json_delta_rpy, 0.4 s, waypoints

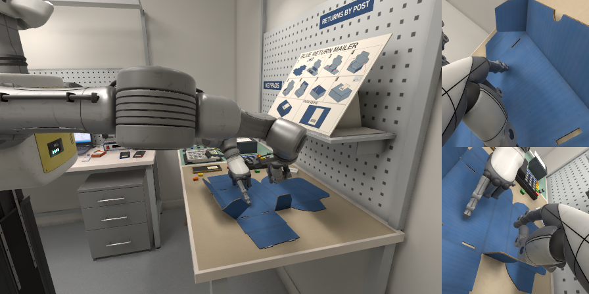R 772 -137 97, 26 1 -97, 14 99 4, 0, tips 27 85 102, 31 118 131, 5 44 70, -11 40 64. L 693 35 2, 18 1 -98, -15 99 -2, 104, tips 6 33 122, 28 -143 118, 6 -43 69, -11 -41 63. Base. Camera 453 -728 425, 20 94 -28, 98 -21 -2

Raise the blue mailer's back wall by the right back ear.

{"right": {"position": {"x": -11.3, "y": -13.6, "z": 0.0}, "rotation": {"roll": 0.1, "pitch": 0.1, "yaw": -2.3}, "thumb": {"thumb_x": -0.5, "thumb_y": 0.2, "thumb_z": 0.0}, "index": {"index_x": -0.3, "index_y": 0.3, "index_z": -0.2}, "middle": {"middle_x": 0.2, "middle_y": -0.3, "middle_z": 0.0}, "ring": {"ring_x": 0.0, "ring_y": -0.5, "ring_z": 0.4}}, "left": {"position": {"x": -1.1, "y": -14.2, "z": -16.3}, "rotation": {"roll": -1.5, "pitch": 0.1, "yaw": -2.7}, "grip": 0.94, "thumb": {"thumb_x": 0.9, "thumb_y": -5.4, "thumb_z": 3.5}, "index": {"index_x": 0.0, "index_y": -0.2, "index_z": -0.1}, "middle": {"middle_x": 0.0, "middle_y": -0.8, "middle_z": 0.5}, "ring": {"ring_x": 0.0, "ring_y": 0.0, "ring_z": -0.1}}}
